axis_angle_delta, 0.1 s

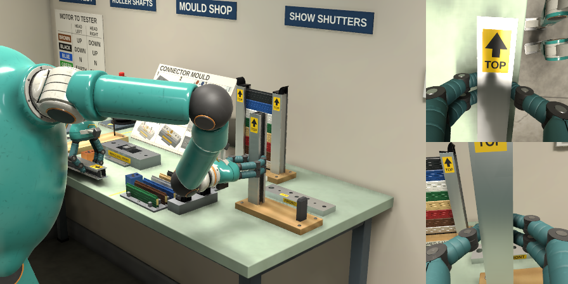R 488 -433 132, 98 -22 1, -22 -98 -1, 24, tips 0 -20 145, 12 21 146, -12 21 146. L 362 98 33, -1 -11 -99, -99 16 0, 22, tips 0 18 144, 12 -21 146, -12 -21 146. Base. Camera -780 -1282 652, 75 59 -29, 62 -79 0

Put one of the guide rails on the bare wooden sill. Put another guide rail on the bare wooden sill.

right position: 0.0 0.0 -0.1; rotation: 0.68 0.69 -0.26 0.1; gripper: 2.9; thumb: 0.0 -0.3 0.0; index: 0.0 0.3 0.0; middle: 0.0 0.3 0.0
left position: 0.7 -2.4 3.5; rotation: -0.98 0.12 -0.14 3.6; gripper: 0.7; thumb: 0.0 -2.5 -1.2; index: 0.0 2.4 -1.0; middle: 0.0 2.6 -1.2
base: 0.0 0.0 0.0
